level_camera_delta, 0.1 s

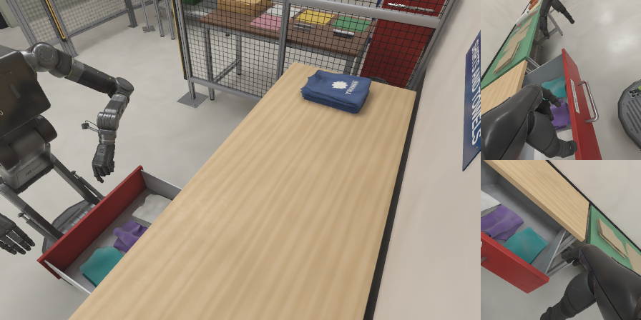R -759 897 496, 8 100 -4, 88 -9 -46, 96, tips 15 -12 123, 21 106 124, 4 106 125, -13 107 122, -28 103 103. L -562 907 803, 0 100 0, 22 0 97, 46, tips 15 -5 124, 15 -88 125, 6 -44 74, -10 -40 66, -21 -39 60. Base. Camera 1761, 0 72 69, 100 0 0

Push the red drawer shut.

R490518517496501492499t500500500i500500500m500500500l500501499 L500500500500500500500t500500500i500500500m500500501r500500500l500500500 B500500500
